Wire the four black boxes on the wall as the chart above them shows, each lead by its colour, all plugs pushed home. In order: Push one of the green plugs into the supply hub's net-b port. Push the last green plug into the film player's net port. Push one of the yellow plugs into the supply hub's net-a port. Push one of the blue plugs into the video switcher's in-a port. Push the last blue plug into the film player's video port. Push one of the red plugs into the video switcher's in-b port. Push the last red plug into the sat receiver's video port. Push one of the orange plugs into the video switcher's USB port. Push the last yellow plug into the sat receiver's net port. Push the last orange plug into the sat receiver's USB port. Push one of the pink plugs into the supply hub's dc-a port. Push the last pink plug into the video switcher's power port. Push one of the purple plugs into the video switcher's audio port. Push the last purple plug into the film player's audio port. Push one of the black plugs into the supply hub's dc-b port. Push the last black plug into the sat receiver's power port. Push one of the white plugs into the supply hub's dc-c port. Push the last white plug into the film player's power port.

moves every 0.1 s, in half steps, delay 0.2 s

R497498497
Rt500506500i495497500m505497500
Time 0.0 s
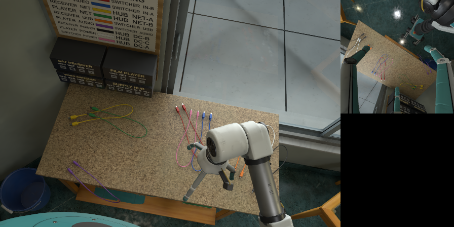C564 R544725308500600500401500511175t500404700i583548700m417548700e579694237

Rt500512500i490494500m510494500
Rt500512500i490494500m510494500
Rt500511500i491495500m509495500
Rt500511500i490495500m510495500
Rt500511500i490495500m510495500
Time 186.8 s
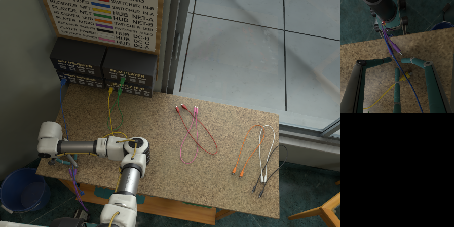C564 R410848351512599487433517572024t500474699i512507698m488507698e489763337

hold
hold
hold
hold
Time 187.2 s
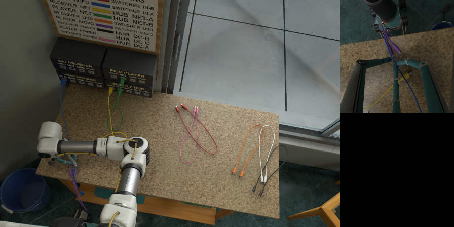C564 R410848351512599487433517572011t500474699i504497694m496497693e489763337

R500494497
R501488499
R503480500
R504474501
R507470501
R507468501
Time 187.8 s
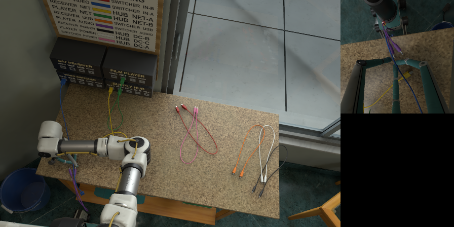C564 R410846352512599488433517572011t500474699i504497694m496497693e490763337

R509468502
R513468504
R519468506
R523468507e524476506
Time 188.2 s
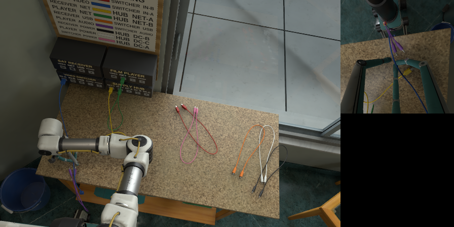C564 R412840352512599488433517572011t500474699i504497694m496497693e492760338

R524470509
R526470510
R529470510
R529470510
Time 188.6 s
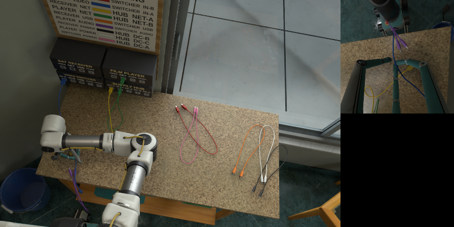C564 R416835354512599488433517572011t500474699i504497694m497497693e496757339

R530470511
R530470511
R530472511
R530472511
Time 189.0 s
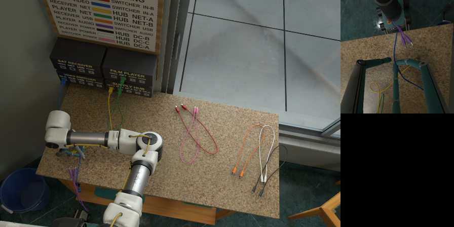C564 R422830356512599488433517572011t500474699i504497694m497497693e501754339

R530472511
R532472513
R532474513
R530474511
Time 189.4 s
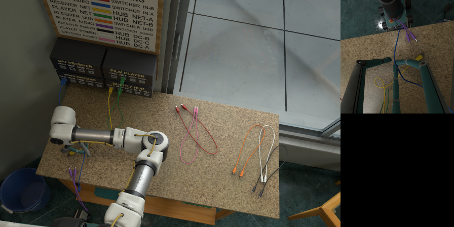C564 R428825359512599488433517572011t500474699i504497694m497497693e505751338

R530472511
R530472511
R532472513
R529472513
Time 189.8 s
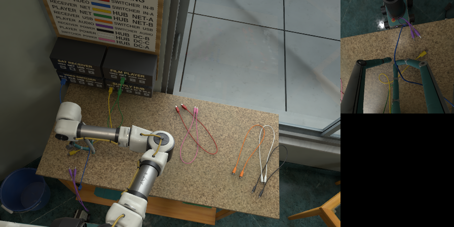C564 R433821361512599488433517572011t500474699i504497694m497497693e510748337

R525470512
R522466512
R517462510e517472499
R513460509e512458505
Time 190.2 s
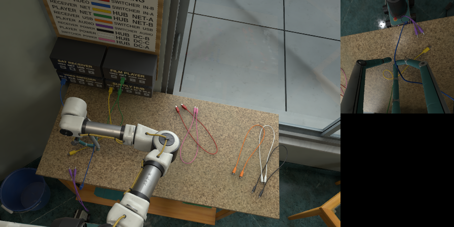C564 R439816364512599487433517572011t500474699i504497694m497497693e514745336

R509458508e512446508
R509458508e510450507
R508456510
R508456510
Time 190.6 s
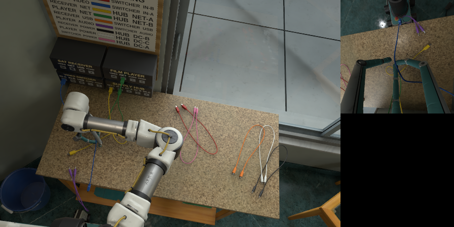C564 R442810366512599488433517572011t500474699i504497694m497496693e516738337

R508456510
R509456508e510458501
R509458508e509446502
R509458508e506448503
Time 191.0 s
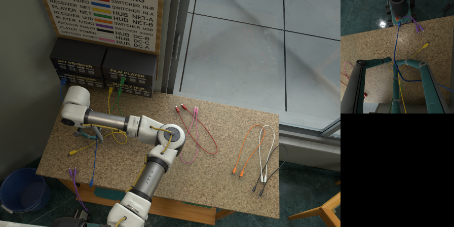C564 R443802368512599488433517572011t500474699i504497694m497496693e518732338

R506458508
R506460508
R506468505
R504476504
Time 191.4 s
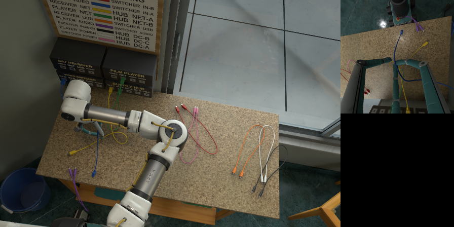C564 R445795369512599488433517572011t500474699i504497694m497496693e519724338

R501484501
hold
hold
hold
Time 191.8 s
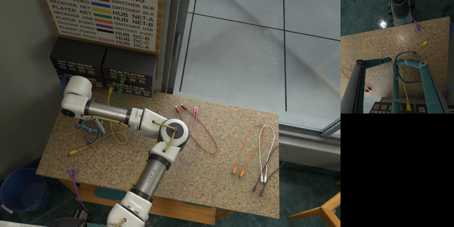C564 R446791370512599487433517572012t500474699i504497694m496496693e519722338

hold
hold
hold
hold
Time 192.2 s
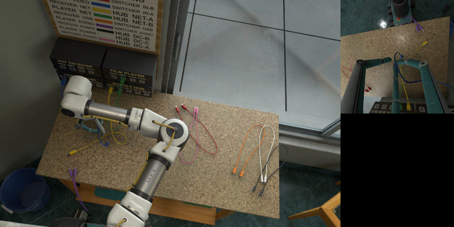C564 R446791370512599487433517572012t500474699i504497694m496496693e519721338

hold
hold
hold
hold
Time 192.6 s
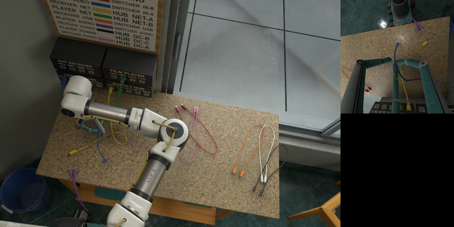C564 R446791370512599487433517572011t500474699i504497694m497496693e519721338

hold
hold
R497504500
R497510500
R497520500
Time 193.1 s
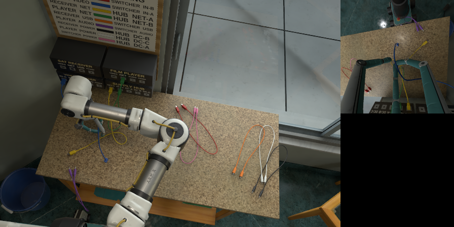C564 R446791370512599487433517572012t500474699i504497694m496496693e519721338

R494526500
R493532502
R493534505
R489536509
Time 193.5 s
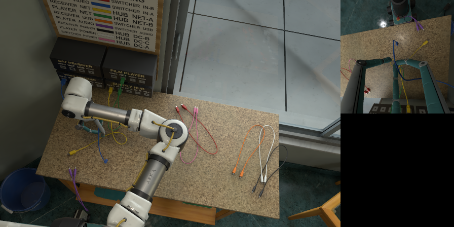C564 R446795371512598487433517572011t500474699i504497694m497496693e519723338

R487534515
R481534521
R478532524
R477532528
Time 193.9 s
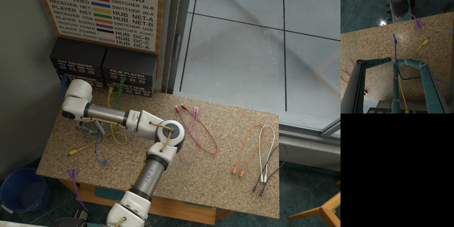C564 R444802373512598487433517572011t500474699i504497694m497496693e517727339

R476530529
R477532528
R476532527
R477532528
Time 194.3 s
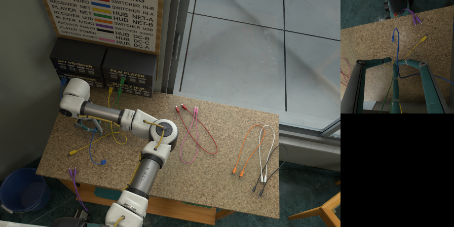C564 R441808378512598487433518572012t500474699i504497694m497496693e512730341

R474530528
R474532528
R473536530
R476536529
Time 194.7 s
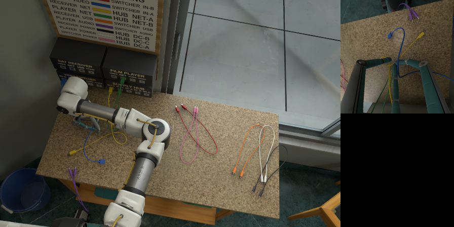C564 R437814383512598487433518572012t500474699i504497694m497495693e506733343

R476536529e458514510
R474536528e459512509
R473538530
R474536528
